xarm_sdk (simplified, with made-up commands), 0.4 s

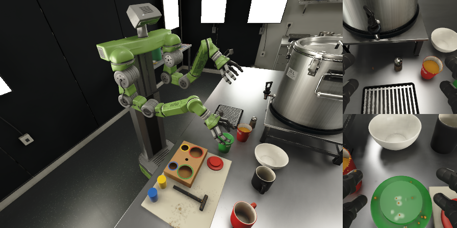R 672 2 124, 78 21 -59, 27 -96 0, 90, tips 18 -53 147, 18 53 147, -18 53 147, -18 -52 147. L 543 261 339, 78 11 -61, 14 -99 1, 110, tips 18 63 147, 18 -63 147, -18 -63 147, -18 63 147. Base. Camera 913 -609 751, -60 53 -60, 70 71 -8
right.set_servo_cartesian([671.5, 1.6, 124.3, 179.7, -53.6, 15.6])
right.set_gripper_position(605)
right.move_thumb(18.4, -52.9, 146.9)
right.move_index(18.4, 52.8, 147.0)
right.move_middle(-18.4, 52.7, 146.8)
right.move_ring(-18.4, -52.5, 146.6)
left.set_servo_cartesian([543.2, 261.0, 338.7, 179.5, -52.2, 8.7])
left.set_gripper_position(742)
left.move_thumb(18.4, 62.8, 146.6)
left.move_index(18.4, -63.2, 146.7)
left.move_middle(-18.4, -63.2, 146.7)
left.move_ring(-18.4, 62.9, 147.0)
base.move(0.0, 0.0, 0.0)

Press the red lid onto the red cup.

right.set_servo_cartesian([670.6, 1.6, 128.9, 179.7, -53.7, 15.6])
right.set_gripper_position(562)
right.move_thumb(18.4, -45.9, 146.9)
right.move_index(18.4, 48.8, 147.0)
right.move_middle(-18.4, 49.3, 146.8)
right.move_ring(-18.4, -47.0, 146.4)
left.set_servo_cartesian([543.0, 260.9, 338.6, 179.5, -52.2, 8.7])
left.set_gripper_position(744)
left.move_thumb(18.4, 63.0, 146.5)
left.move_index(18.4, -63.5, 146.3)
left.move_middle(-18.4, -63.5, 146.3)
left.move_ring(-18.4, 63.3, 147.0)
